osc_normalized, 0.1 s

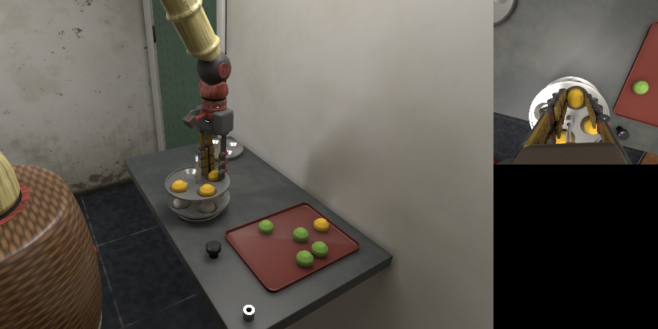R 546 10 872, -1 0 -100, 18 -98 0, 37. Base. Camera 87 -620 1323, 59 64 -49, 75 -66 4

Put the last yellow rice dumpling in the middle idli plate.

[0.000, 0.000, 0.000, 0.000, 0.000, 0.000, 0.33, 0.000, 0.000, 0.000]
